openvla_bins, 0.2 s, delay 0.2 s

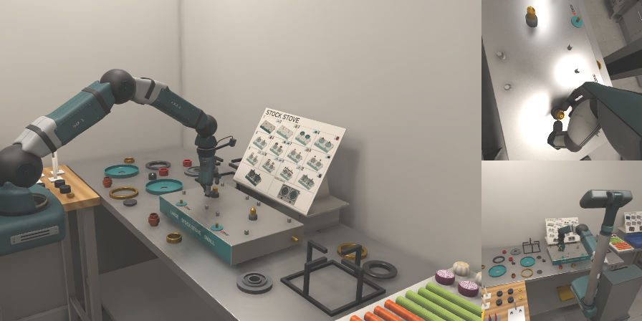R -90 100 1722, 24 61 76, -33 79 -52, 14, tips 18 26 106, 18 67 108, 6 44 70. Base. Camera 695, 1 -96 -29

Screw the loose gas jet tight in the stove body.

126 128 127 129 47 103 39 128 128 128 128 128 128 128 128 128 128 128 128
